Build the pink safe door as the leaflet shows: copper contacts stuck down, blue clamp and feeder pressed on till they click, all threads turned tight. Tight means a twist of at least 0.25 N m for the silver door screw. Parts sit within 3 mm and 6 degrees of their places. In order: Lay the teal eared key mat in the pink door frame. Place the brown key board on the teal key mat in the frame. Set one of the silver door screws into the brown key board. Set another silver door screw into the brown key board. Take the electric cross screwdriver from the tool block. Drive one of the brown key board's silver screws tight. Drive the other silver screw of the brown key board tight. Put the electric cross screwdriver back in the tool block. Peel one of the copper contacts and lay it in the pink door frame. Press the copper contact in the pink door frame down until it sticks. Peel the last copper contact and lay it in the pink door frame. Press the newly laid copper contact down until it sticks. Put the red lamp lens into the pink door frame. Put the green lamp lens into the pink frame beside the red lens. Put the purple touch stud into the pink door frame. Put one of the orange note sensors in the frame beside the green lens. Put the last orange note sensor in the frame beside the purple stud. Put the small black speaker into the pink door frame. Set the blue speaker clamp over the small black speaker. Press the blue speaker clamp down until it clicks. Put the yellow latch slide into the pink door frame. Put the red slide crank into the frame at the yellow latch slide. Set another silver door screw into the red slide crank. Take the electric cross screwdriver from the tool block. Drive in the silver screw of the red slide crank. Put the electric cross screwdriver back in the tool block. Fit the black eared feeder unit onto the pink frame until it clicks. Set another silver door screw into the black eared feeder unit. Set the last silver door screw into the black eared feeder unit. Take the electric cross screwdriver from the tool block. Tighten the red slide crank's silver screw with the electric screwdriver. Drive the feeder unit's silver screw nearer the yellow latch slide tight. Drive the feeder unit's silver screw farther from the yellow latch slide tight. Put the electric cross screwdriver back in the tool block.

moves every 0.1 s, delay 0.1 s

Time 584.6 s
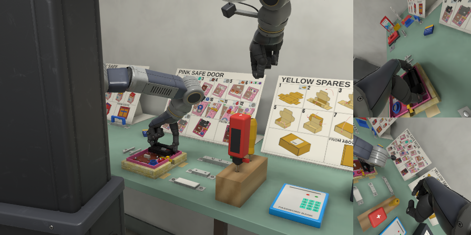C516 R553536448500600500509500600004t517533606i518561608m506543574r490540566l478539559e597469359 L490599497498600500580501440076t516497624i523406625m506406625r490457555l478459551e444532445

hold
Lt500474498i499513501m500512499
Lt500501500i500501500m500501500
Lt500501500i500499500m500499500
Lt500502500i500497500m500497500
L499501499t500502500i500496500m500496500
Lt500508499i500493500m500493500r500501502l500501501
Lt500510499i500494500m500493500r500504503l501502505
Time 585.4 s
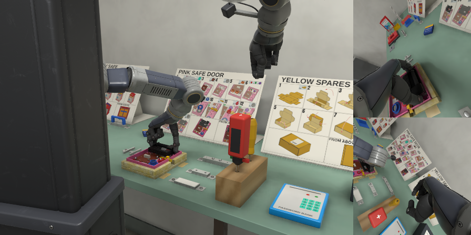C516 R553536449500600500509500600004t517533606i518561608m506543574r490540566l478539559e597469359 L490600497498600500580501440087t515502624i523400625m506401625r490457556l478459551e444532445

Lt500507499i500498500m500497500r500501505
Lt500501500i500504500m500502500r500501504
Lt500497501m500504500r500499505l500500502
Ll500500502
Lr500499503
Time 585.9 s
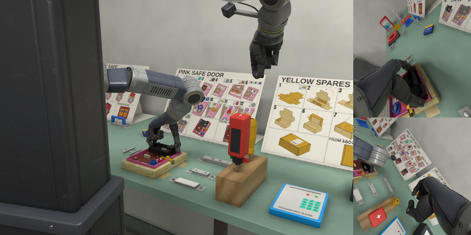C516 R553536448500600500509500600004t517533606i518561608m506543574r490540566l478539559e597469359 L490600497498600500580501440092t515507624i523401625m506400625r490459563l478461556e444532445

Lr500500502l500500502
hold
Lr500501501l500500502
R497504502500502500500 L499498499r500501501l501500501
R493512509501507501500 L499496499
R490520516502512501500 L499491500
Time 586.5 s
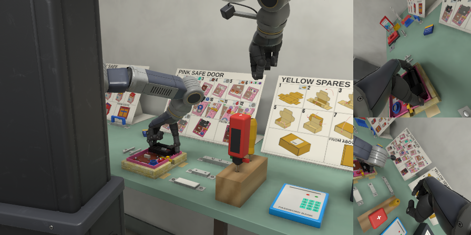C516 R552540451499600501516499599004t517533606i518561608m506543574r490540566l478539559e597472363 L490598497498600500580501440090t515506624i523401625m506401625r490460566l479461559e444532445

R487527521502515501500 L499484500
R485531523502517501500 L494479499500503500500
R485532524503518501500e492538547 L486478496500508500500
R485531524503518501500e486538545 L478482494500513500500
R484531523503518501500e483537541 L473489493500516500500
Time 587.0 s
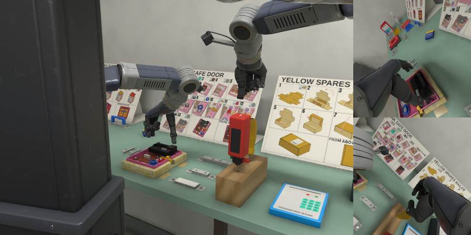C516 R546555464497600505544497590004t517533606i518561608m506543574r490540566l478539559e595492386 L485589496499600500573501431090t515506624i523401625m506401625r490460566l479461559e433535446

R484532523503518502500e478535539 L471494492499517500500
R485532524503518502500e475533536 L472496492499518500500
R486532524502518501500e472532534 L473496493500518500500
R486531523502518501500e470530531 L472495492500518500500
R487532520503518501500e469528526 L472495492500518500500e461507479
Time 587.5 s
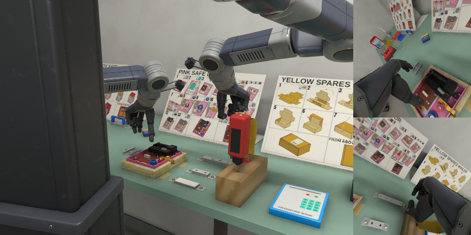C516 R537575478497599511574495567004t517533606i518561608m506543574r490540566l478539559e581510405 L469586492499600500543500410090t515506624i523401625m506401625r490460566l479461559e411542437

R490535516503518501500e469526520 L472495493500518500500
R493538510503518501500e471525514 L472495493500517500500
R496541503503518500500e472525509 L473495492500517500500
R499535499503515500500e477521505 L473495492499518500500
R500523499502510500500e485513503 L472495493499518500500
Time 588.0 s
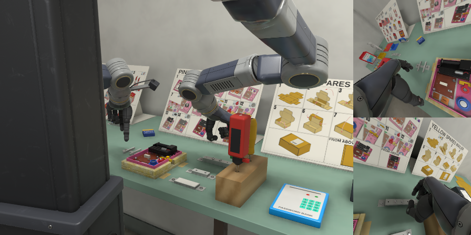C516 R535595482500599516591493541004t517533606i518561608m506543574r490540566l478539559e566523412 L454584489499600500510500400090t515506624i523401625m506401625r490460566l479461559e391543424

R500511499501505500500 L472495493500517500500
R500504499501502500500 L472495493500517500500
R500500499 L472495492500518500500
L472495492499518499500
L473495492499517499500
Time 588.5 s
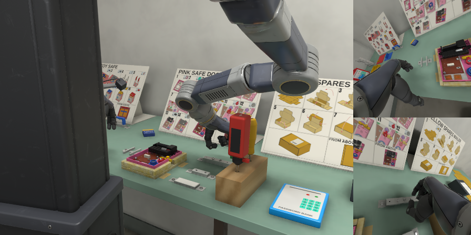C516 R535597482501599517592493538004t517533606i518561608m506543574r490540566l478539559e564525413 L440581485499600500479500402090t515506624i523401625m506401625r490460566l479461559e371533413

L473495493500517500500
L477496494500515500500
L485497495500510500500
L492498497500505500500
hold
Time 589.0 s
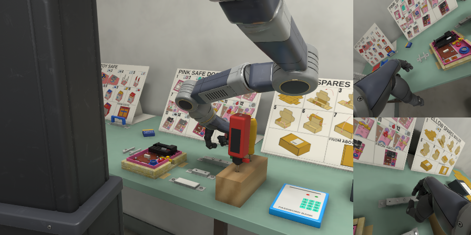C516 R535597483501599517592493538004t517533606i518561608m506543574r490540566l478539559e564525413 L430580483500600500457500410090t515506624i523401625m506401625r490460566l479461559e359520409

hold
hold
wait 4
L502499499
hold
L502500498
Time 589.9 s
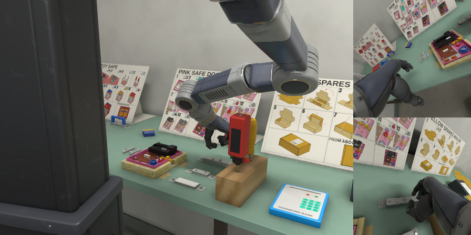C516 R535597483501599517592493538004t517533606i518561608m506543574r490540566l478539559e564525413 L430580483500600500458500409090t515506624i523401625m506401625r490460566l479461559e359520409

L501500498
hold
R500500500 L500499499
R497506506
R495513513
R494518515
